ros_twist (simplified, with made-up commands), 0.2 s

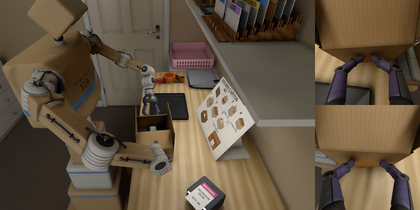R 417 -201 79, -8 73 -67, 99 12 0, 62, tips 0 -40 146, 0 38 146. L 387 93 78, 8 -73 -68, -99 -11 0, 15, tips 0 16 145, 0 -16 146. Base. Camera 435 -843 872, -1 80 -60, 100 0 -2

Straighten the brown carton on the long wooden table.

right_twist: {linear: {x: -0.001, y: 0.022, z: -0.004}, angular: {x: -0.02, y: 0.01, z: -0.30}}
right_gripper: {position: 0.058}
right_thumb: {thumb_x: 0.000, thumb_y: 0.000, thumb_z: 0.000}
right_index: {index_x: 0.000, index_y: 0.000, index_z: 0.000}
left_twist: {linear: {x: 0.083, y: 0.037, z: 0.000}, angular: {x: 0.00, y: 0.04, z: -0.28}}
left_gripper: {position: 0.017}
left_thumb: {thumb_x: 0.000, thumb_y: 0.006, thumb_z: -0.002}
left_index: {index_x: 0.000, index_y: 0.000, index_z: 0.000}
cmd_vel: {linear: {x: 0.000, y: 0.000}, angular: {z: 0.00}}
